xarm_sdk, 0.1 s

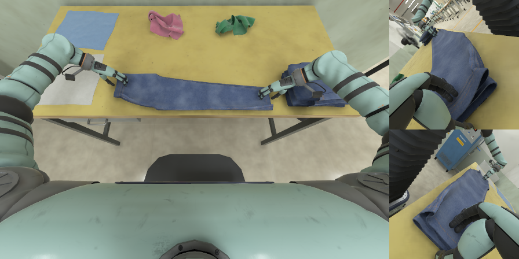R 451 -330 814, 0 7 -100, 0 100 7, 42, tips 13 12 104, 18 66 106, 4 66 105. L 525 357 815, 0 -6 -100, 0 100 -6, 48, tips 13 -9 104, 18 -70 105, 3 -70 105. Base. Head 0 63. Camera 124 0 1325, 32 0 -95, 0 -100 0
right.set_servo_cartesian([451.2, -329.5, 814.1, 176.1, 0.0, 179.8])
right.set_gripper_position(440)
right.move_thumb(12.6, 11.7, 104.4)
right.move_index(17.7, 65.8, 105.7)
right.move_middle(3.6, 66.3, 105.3)
left.set_servo_cartesian([525.0, 356.9, 814.8, -176.3, 0.2, 179.9])
left.set_gripper_position(505)
left.move_thumb(12.7, -9.1, 104.2)
left.move_index(17.7, -69.5, 105.2)
left.move_middle(3.3, -69.8, 104.7)
base.move(0.0, 0.0, 0.0)
head.move(-0.1, 63.0)

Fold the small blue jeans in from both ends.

right.set_servo_cartesian([451.1, -328.6, 811.6, 176.5, -0.2, 179.9])
right.set_gripper_position(350)
right.move_thumb(12.6, 16.7, 104.4)
right.move_index(17.7, 59.8, 105.7)
right.move_middle(3.6, 61.3, 105.3)
left.set_servo_cartesian([525.0, 356.1, 812.1, -176.7, 0.0, 179.8])
left.set_gripper_position(422)
left.move_thumb(12.7, -15.1, 104.2)
left.move_index(17.7, -64.5, 105.2)
left.move_middle(3.3, -65.8, 104.7)
head.move(-0.1, 62.9)
